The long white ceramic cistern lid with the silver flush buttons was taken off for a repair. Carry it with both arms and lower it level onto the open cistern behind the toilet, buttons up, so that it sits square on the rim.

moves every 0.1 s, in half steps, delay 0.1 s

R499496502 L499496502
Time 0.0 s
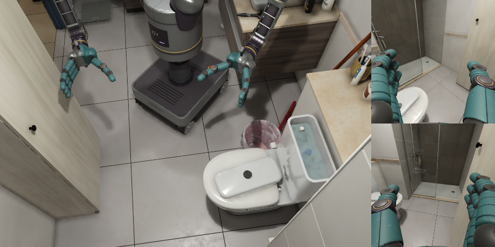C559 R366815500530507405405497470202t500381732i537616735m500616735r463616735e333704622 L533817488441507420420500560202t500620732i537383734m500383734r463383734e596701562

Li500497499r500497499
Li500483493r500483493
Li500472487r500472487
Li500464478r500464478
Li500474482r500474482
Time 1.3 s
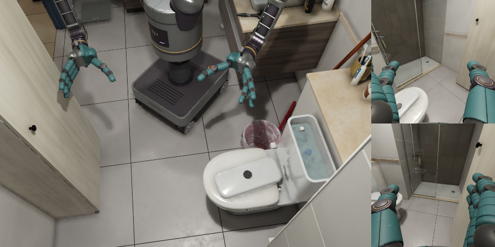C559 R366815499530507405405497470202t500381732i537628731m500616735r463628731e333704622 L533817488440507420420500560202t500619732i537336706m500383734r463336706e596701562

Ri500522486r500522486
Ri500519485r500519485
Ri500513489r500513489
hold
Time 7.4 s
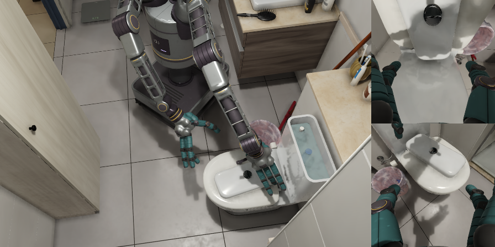C559 R513915460564565459446500416200t500384732i537664706m500613735r463664706e417772555 L594913427538592509476500597198t500615732i537339709m500388735r463339709e515764496

hold
hold
L503508503
L507528505500502500500
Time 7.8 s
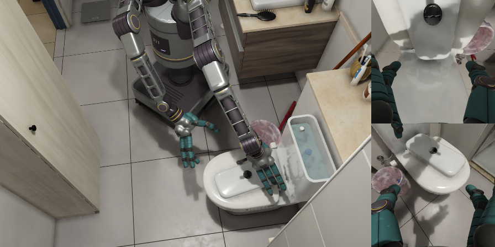C559 R513916460564565459446500416200t500384732i537664706m500613735r463664706e418772555 L594913427538592509476500597198t500615732i537339709m500388735r463339709e515764496

L514550508500504500500
L520566510500506500500
L520574510
L516576508t500499500i500497497m500501500r500497497
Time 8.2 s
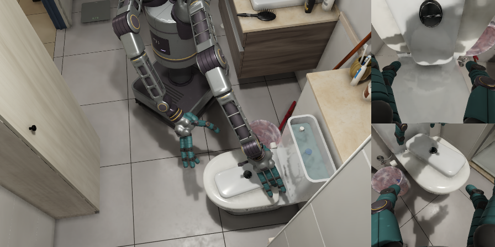C559 R513916460564565459446500416200t500384732i537664706m500613735r463664706e418772555 L598926429538592510479498598198t500615732i537339709m500388735r463339709e519774496

L513566505496502500500t500495500m500505500
L509550504
L506532502t500496500m500504500
L503520503t500497500m500504500
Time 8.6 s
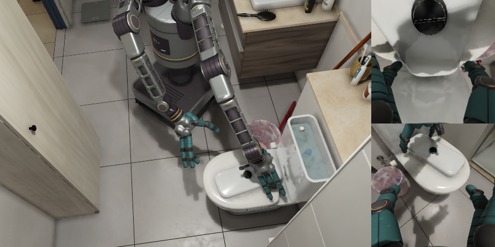C559 R513916460564565459446500416200t500384732i537664706m500613735r463664706e418772555 L601940429538592509479499598188t500610732i537340710m500393735r463340710e523789497

L501510503
Lt500497500
L499498504t500499500i500496497m500504501r500496497
Lt500494502i500501500m500513503r500501500
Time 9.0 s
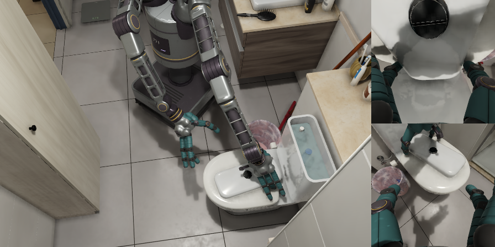C559 R513916460564565459446500416200t500384732i537664706m500613735r463664706e418772555 L601943429538592508479500598182t500607732i537340710m500396735r463340710e524791498

Lt500488503i500506504m500523504r500506505
Lt500479503i500510508m500535503r500510508
Lt500477502i500510508m500537501r500510508
Lt500480501i500510507m500532500r500510508
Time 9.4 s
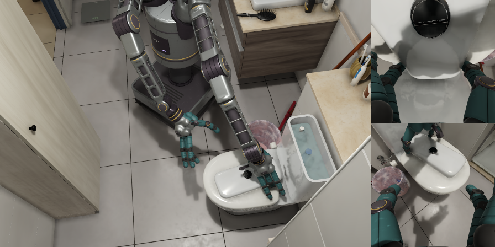C559 R513916460564565459446500416200t500384732i537664706m500613735r463664706e418772555 L601942429538592507479501598156t500596735i537346715m500412737r463346715e524790498

Lt500479501i500511507m500533499r500511507
Lt500478501i500511507m500535499r500510507
Lt500478501i500511506m500536499r500507504
Lt500479501i500511506r500508504
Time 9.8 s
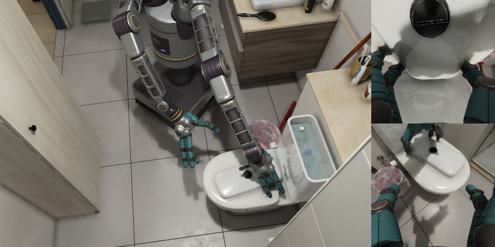C559 R513916460564565459446500416200t500384732i537664706m500613735r463664706e418772555 L601942429538592507479501598155t500594734i537360724m500411736r463359724e524791498

Li500511506r500505503
L496500505502504501500i500511506r500507503
L492498503503510499500i500511506r500506503
L487498499503516499500
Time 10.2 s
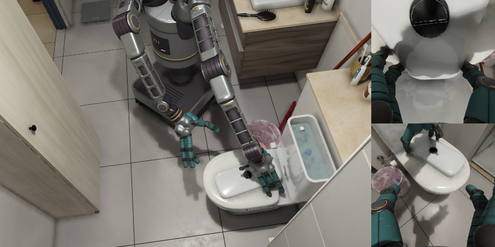C559 R513916460564565459446500416200t500384732i537664706m500613735r463664706e418772555 L601942429538592507480501598155t500594733i537364727m500411736r463368729e524790498

L480496497504526501500r500505502
L473496492504536501500
L470494488504542500500t500477502r500504502
L467494485505544498500
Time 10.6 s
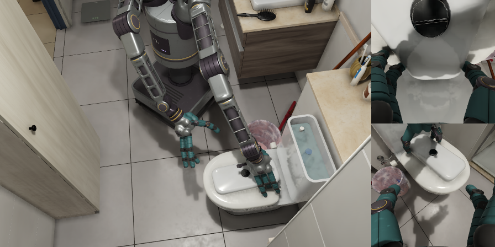C559 R513916460564565459446500416200t500384732i537664706m500613735r463664706e418772555 L598942427539592500494502600155t500597733i537367728m500413737r463374731e522786497

L464494482505544498500
L463496479506544500500
L464496477506544500500
L462496477505542498500
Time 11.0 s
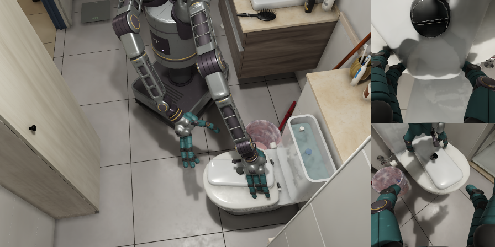C559 R513916460564565459446500416200t500384732i537664706m500613735r463664706e418772555 L591942422538592490521502598155t500596733i537369729m500413736r463375732e518780496

L460496476505542498500
L460496476507542498500
L464496477507542498500
L464498477505542498500
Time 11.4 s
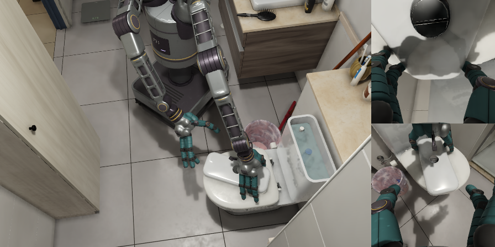C559 R513916460564565459446500416200t500384732i537664706m500613735r463664706e418772555 L584942416534592480546503589155t500596733i537369729m500413736r463375732e519775496

L464498477506540496500
L464498477506540496500i500506502m500534499r500501500
L466498483506542496500
L467500485506544496500
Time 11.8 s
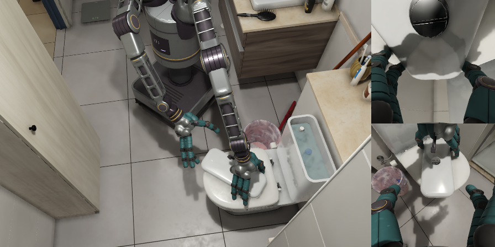C559 R513916460564565459446500416200t500384732i537664706m500613735r463664706e418772555 L576942409528592472566503575155t500595733i537371730m500412736r463376733e522773496

L470500484504546495500
L473500486504544495500
L478500490504540495500
L485500494502534494500
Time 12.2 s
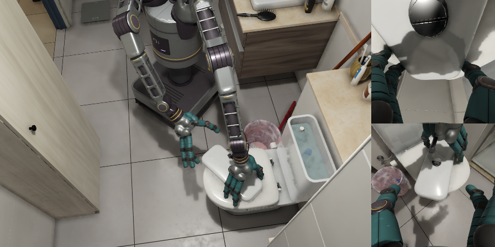C559 R513916460564565459446500416200t500384732i537664706m500613735r463664706e418772555 L569941404520592467582502558155t500595733i537371729m500412736r463376732e528772497

L493500497502528494500
L497500501502522494500
hold
hold
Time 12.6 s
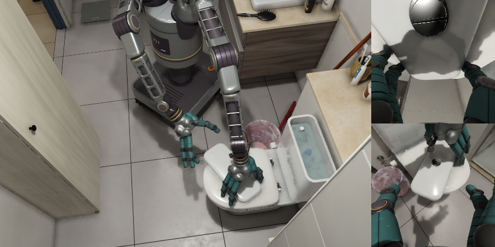C559 R513916460564565459446500416200t500384732i537664706m500613735r463664706e418772555 L567941403517592466587502549155t500595733i537370729m500412736r463376732e533772498

R507516503
R517536506499500497500 L502500507502508494500
R529554513496502494500 L502498505502506494500
R534562513494504493500 L502498505500504494500
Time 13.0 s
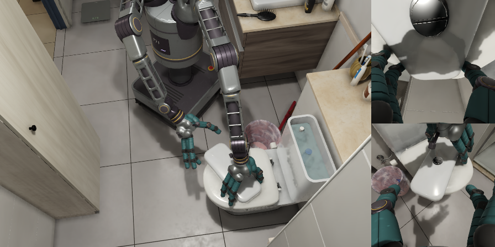C559 R515921461565564459446501416200t500384732i537664706m500613735r463664706e420776555 L567941403517592466588502548155t500595733i537370729m500412736r463376732e533772498

R531570508 L502496505500502494500
R529568496497502497500t500503500m500497500 L502496505502500494500
R523558492t500506500m500495500 L503496503502498494500
R516544493m500495500
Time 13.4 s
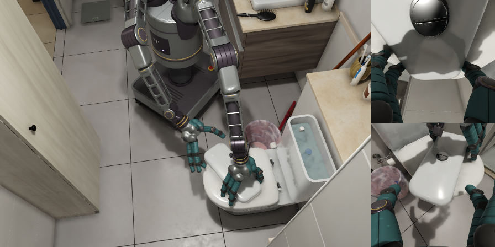C559 R522936461567561458446501416196t500387732i537664706m500610735r463664706e424794557 L567941403517592466587502549155t500595733i537370729m500412736r463376732e533771498

R509526493t500503500m500495500
R505516498t500502500 L501494503
R502506501t500502500m500498500
Rt500500501i500500501m500498500r500500501
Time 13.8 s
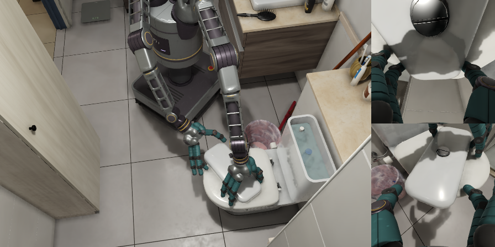C559 R524943460567561457446501416185t500391732i537664706m500604735r463664706e430803559 L567941403517592466587502549155t500595733i537370729m500412736r463376732e533771498

Rt500506501i500494505m500488502r500494505
Rt500504500i500500501m500498500r500500501
Rt500504499m500497499
R499496502t500502499m500499499
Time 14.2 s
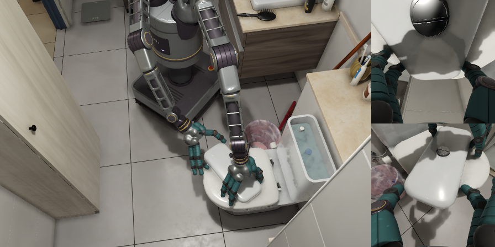C559 R524943459566561457445500416174t500396733i537662708m500598736r463662708e429803559 L567941403517592466587502549155t500595733i537370729m500412736r463376732e533771498

Rt500502499m500497499
Rt500504500m500496500
Rt500504500m500495500
Rt500502500m500495500
Rt500499500m500495500
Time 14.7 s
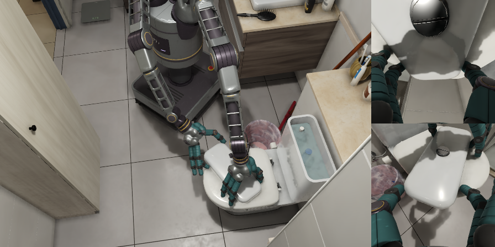C559 R524943459566561457445500416166t500399732i537663707m500593735r463663707e429804559 L567941403517592466587502549155t500595733i537370729m500412736r463376732e533771498

Rm500495500
Rm500495500
Rt500503500m500498500
Rt500513501i500496504m500485501r500496504
Rt500522502i500490508m500470501r500490508
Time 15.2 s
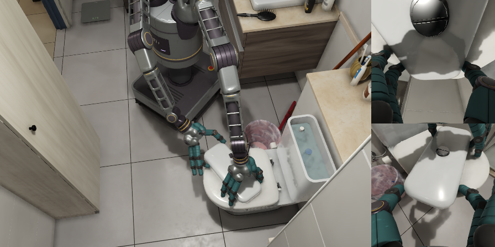C559 R524943459566561457445500416161t500399732i537664707m500588734r463664707e430804559 L567941403517592466587502549155t500595733i537370729m500412736r463376732e533771498

Rt500527502i500490508m500460499r500490508
Ri500490508r500490508
Rt500528502i500490507m500458499r500490507
Ri500489507r500489507
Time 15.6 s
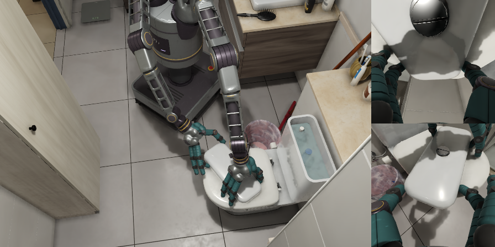C559 R524943459566561457445500416157t500402732i537652717m500587734r463652717e429804559 L567941403517592466587502549155t500595733i537370729m500412736r463376732e533772498

Ri500489507r500489507
Ri500489507r500489507
Ri500489506r500489506
Ri500490505r500490505
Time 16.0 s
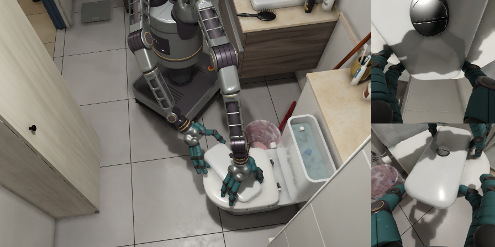C559 R524943459566561457445500416157t500402732i537637726m500587734r463637726e429804559 L567941403517592466587502549155t500595733i537370729m500412736r463376732e533772498

R501490503i500493504r500493504 L500490504
R501482503i500493503r500493503e511490498 L500482504
R501466503499500502500 L501466503
R503446503501500503500 L502448501
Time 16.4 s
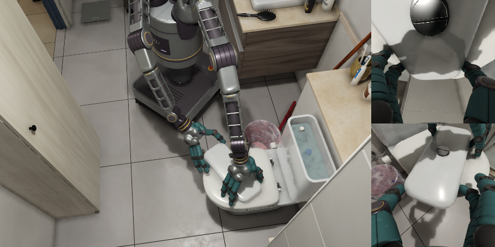C559 R524942459566561457445500416157t500402732i537626732m500587735r463626732e429803559 L567941403518592466587502550155t500595733i537372730m500412736r463376732e532771498

R507426503503502503500 L502426501500502496500
R512408507503502508500 L506406502501504496500
R521398508506504511500 L511398500501504498500
R528392506508504512500 L516396498501506498500
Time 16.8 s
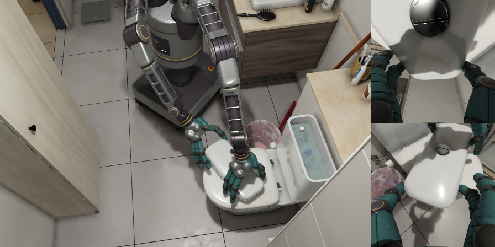C559 R527928460562566457443500418157t500401732i537625732m500587735r463625732e427789556 L568927403518592465588501548155t500595733i537376732m500412736r463376732e531759499

R529398507509504514500 L516404498501506498500
R528410506509506514500 L513412499501506498500
R528418506509506514500e643394529 L513422499501506498500
R529414507506506511500e616410532 L514418497501506498500
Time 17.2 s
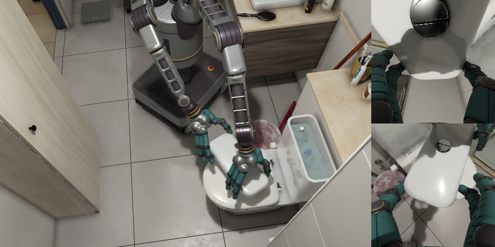C559 R532910460554574460440501420156t500402732i537625732m500586735r463625732e440763556 L571909402518591464590500544155t500595733i537376732m500412736r463376732e535744503

R536402507502508505500e577420529 L519406496498508499500
R542400508498508499500e542438520 L521400495496510499500e534456524
R545410511495508496500 L525408497498510499500e533468521
R543428512493508495500 L521422495498510499500e535476520
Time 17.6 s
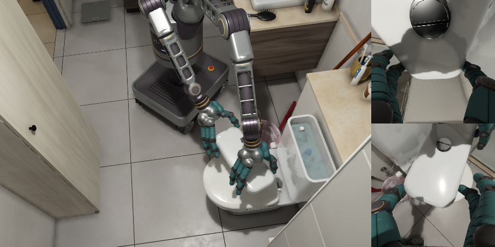C559 R541892461549576458435500424156t500402732i537625732m500586735r463625732e453746561 L576891400516591461592500538155t500596733i537376732m500413736r463376732e541732508

R537444510492506493500 L520438497499508497500e533488515
R531452508491504490500e407560475 L518450498499506497500e526494510
R526454506492502488500e429552484 L516456498496504499500
R530452505492502488500e449546489 L522454500497504497500
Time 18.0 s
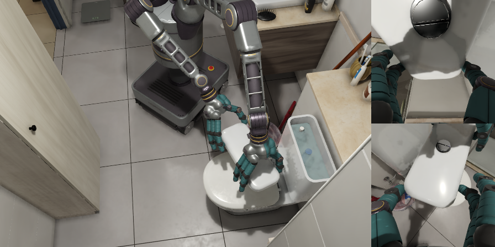C559 R549883462549572451430500428156t500402732i537625732m500587735r463625732e437749558 L580881399513591460595501533155t500596733i537376732m500413736r463376732e549725514

R541448509489506489500e463552490 L526448499497508497500
R563436509486510486500e476564491 L538434495497512497500
R581432512485510488500e505560493 L552432499496512499500
R588434510485512488500e534550496 L556436498496514499500
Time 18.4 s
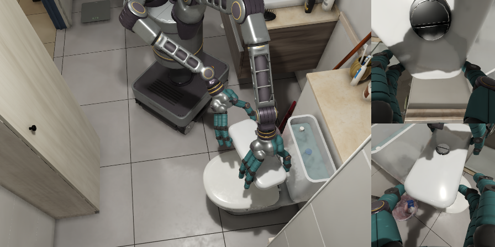C559 R560873463551565444425501433156t500402732i537625732m500587735r463625732e429758556 L587871398511590457597500526155t500596733i537376732m500413736r463376732e555722519

R594444513487512491500e558538501 L560446500496514499500
R594454511488510493500e573536505 L562454500494512498500
R596460511490510494500 L568460502494510498500
R599464515488508493500 L571466506494510498500
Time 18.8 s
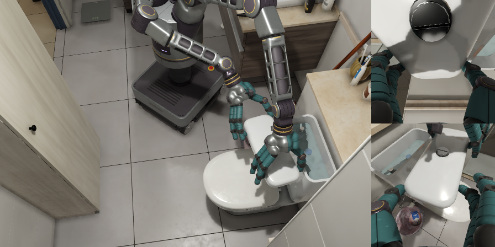C559 R580863464547560435419501442156t500402732i537625732m500587735r463625732e441764556 L601861396507589455599500516155t500596733i537376732m500413736r463376732e568722527

R601470515488506493500 L574472507494508500500
R601480517488506493500 L577478510494508500500
R595484515488504493500 L576484510
R582488514489500496500 L570488512496502499500
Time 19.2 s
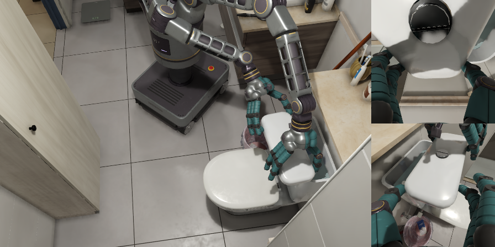C559 R602860466543555429414501448156t500402732i537625732m500587735r463625732e463768561 L618858397503588453600500508155t500596733i537376732m500413736r463376732e579729533

R564488512491498495500 L557490509
R551488511 L548490510
R535492509 L533490508
R525490507494496498500 L522490509
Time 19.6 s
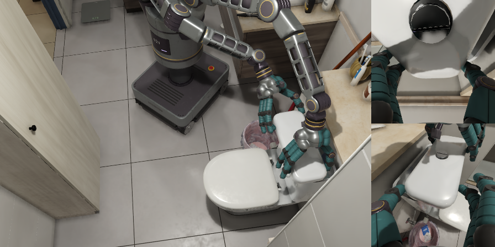C559 R616860467543553427414500450156t500402732i537625732m500587735r463625732e479773567 L631858399502588453600501506155t500596733i537376732m500413736r463376732e586736535

R514490508e514522509 L510490506
R504490506495494496500 L502490505
hold
R499488504496496499500
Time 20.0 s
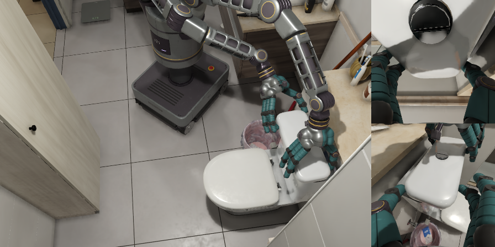C559 R619860468544551426414500449156t500402732i537625732m500587735r463625732e482775569 L635858399503588452600501507155t500596733i537376732m500413736r463376732e587738535

hold
hold
R500500506 L496498505
R502514507 L497514507
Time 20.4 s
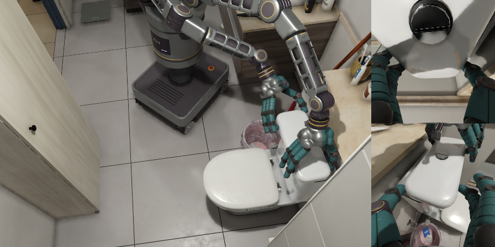C559 R619860468544551426414500449156t500402732i537625732m500587735r463625732e481776568 L635858399503588452600501507155t500596733i537376732m500413736r463376732e587738535

R503522508 L499522508
R503520508e519516512 L498520506
R500510506e520506510 L496510505
R499500504t500524503i500499500m500462499r500499500e516502508 L493502506m500532500
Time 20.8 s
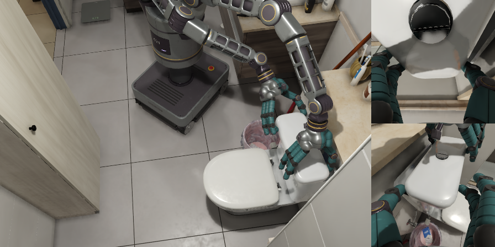C559 R620866468544551426414500449156t500403732i537625732m500587735r463625732e484778570 L635864400503588452600500507155t500596733i537376732m500413736r463376732e588741535

R499504504500496500500t500512502m500482501 L495510502t500489501m500515501
R499502504t500501500i500501500m500500501r500501500 L495508502t500499500m500499500
R501500503t500499500i500501500m500501500r500501500 Lt500501500
R499498504t500499500m500501500 L494504504t500501500m500499500
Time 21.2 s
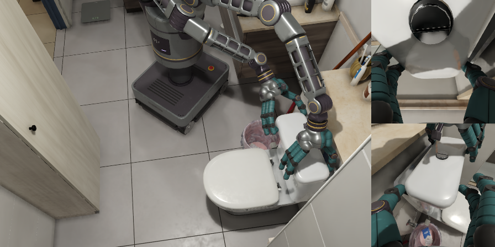C559 R620866469544550426414500449159t500402732i537625732m500589735r463625732e485777570 L635864400503587451600500507158t500597733i537376732m500411736r463376732e588743535

R499496504t500498500m500501500 L494498504t500502501m500498501
R500492504t500497500m500502500 L499492504t500502501i500497499m500497500r500497499
R500490504501498498500t500492500i500518491m500511500r500518491 L500490504499500497500t500502501m500497500
R500488504500500494500i500522488m500514500r500522488 L502488505500500494500i500498499r500498499
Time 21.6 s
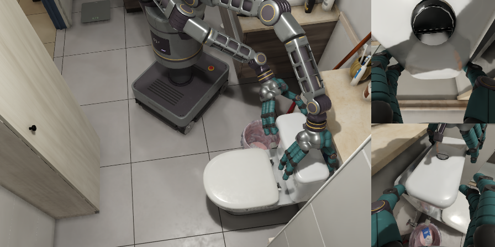C559 R620866469545550426415500448165t500398732i537626732m500592735r463626732e485777570 L635865400504587452600500508164t500601733i537374731m500409736r463374732e588742535

R498484506501500485500t500496500i500526484m500510500r500526484 L499482504501500487500t500502500i500483491m500493500r500483491
R495480509503500475500t500500501i500520486m500502500r500520486 L494476500503500480500t500502499i500478487m500492499r500478487
R489474506503500469500t500502500i500515488r500515488 L491472496503500475500i500478487r500478487
R488474510504498467500t500503500i500509492r500509492e455520478 L491470496504500474500t500501499i500482488m500497499r500480485
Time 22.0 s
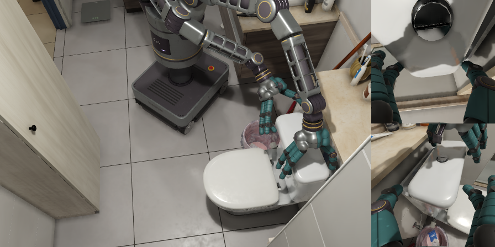C559 R620863469551546427415512449181t500393732i537657713m500603735r463657713e479778568 L635862399513587452599489507172t500603733i537356721m500402736r463356722e584736533

R488476515503498469500e455514483 L493472497504498472500i500486490m500498499r500486488
R487476518501498468500e459518484 L491470495504498472500i500490492r500494494
R484478520503498469500i500501499r500501499e454530485 L488472493506500472500i500494495
R485474522503498469500i500501499r500501499e454534486 L489470489506500472500
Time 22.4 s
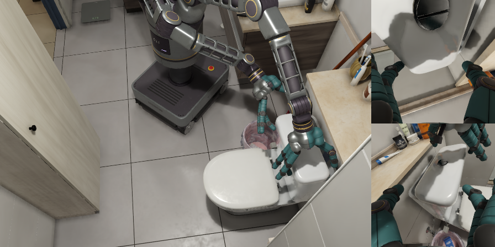C559 R617858472560535428420533449178t500396732i537663707m500602735r463663707e468780563 L634857398530583454595469507176t500603732i537338709m500399734r463346715e570725526

R484478524503498471500e463528490 L487472489505498476500r500493494
R486482520500500477500e476518495 L489476489503498480500
R504488517499500485500e507506503 L506482496501498485500
R534494513e548490514 L527490502501498492500r500494494
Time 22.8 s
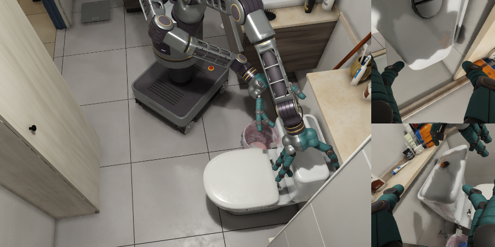C559 R614853476566525429428549450178t500396732i537664706m500602735r463664706e458783560 L632852395543579456589455506176t500603732i537337707m500399734r463344714e554722519

R553496512e569490522 L544496508r500494494
R554496510500500500500e566496523 L544498508i500499499
R555498513m500491502 L547498512m500507502r500493494
R550500510m500487503e550512521 L545500511501500498500m500510503
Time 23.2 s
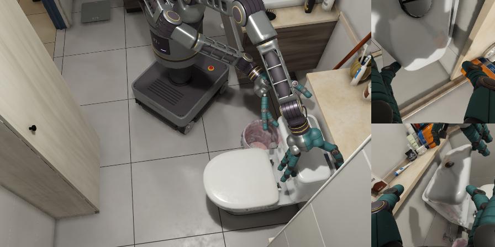C559 R623853477565524428428549451188t500396732i537664706m500612732r463664706e469780563 L639851395544579457589454506184t500603732i537337708m500391732r463344714e556724518

R543500512m500485504e548506520 L540500513m500512504
R534498513m500485504e539506517 L532498512i500498498m500513504r500494494
R524498511m500484504e525512512 L522498510m500515504
R514496508m500484504e514512508 L515498506m500515504r500494495
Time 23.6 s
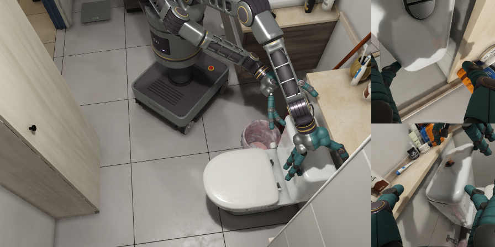C559 R631853479566524428428549451183t500396732i537664706m500607733r463664706e478778567 L645852397543579457589455506182t500603732i537338709m500393733r463340711e562726520

R507496503m500485504 Li500497497m500515504
R503496503m500485504 Lm500515503
Rm500486503 Lm500515503r500496496
R502494505 L507496505
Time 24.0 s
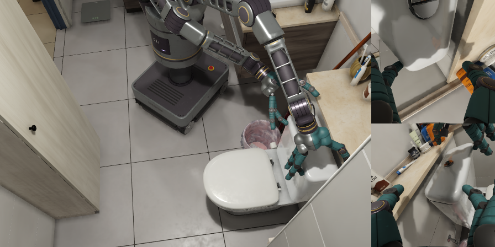C559 R632853479566524429429549450177t500396732i537664706m500601735r463664706e480779568 L646852397543579457589454505177t500604732i537339709m500398735r463338708e563726521

Li500496496
Lr500496496
Rm500494501
Rm500497501
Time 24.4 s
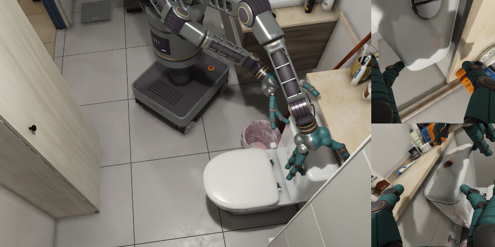C559 R632853479566523429429550450171t500396732i537664706m500595736r463664706e479779568 L647852397544579457589454506173t500603732i537339709m500402735r463339710e562727520

Rm500499500 Lm500507501
Rm500501500 Lm500506501
Rt500501500m500500499 Lm500505501
R487496501t500495500m500507500 L487492501t500506500m500498501
R464494499t500494501m500515500 L465490497t500510500m500489501
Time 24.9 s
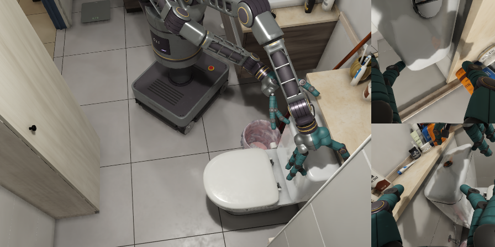C559 R632853479567523429429550450171t500396732i537664706m500596736r463664706e479779568 L647852397544579457588453506171t500603732i537339710m500404736r463339710e562727520

R439484492t500487500m500520499 L440484494t500509501m500481499
R424476490t500491501 L423476494m500484498
R419464488 L417466492
R420458491t500496500 L419458493t500505500
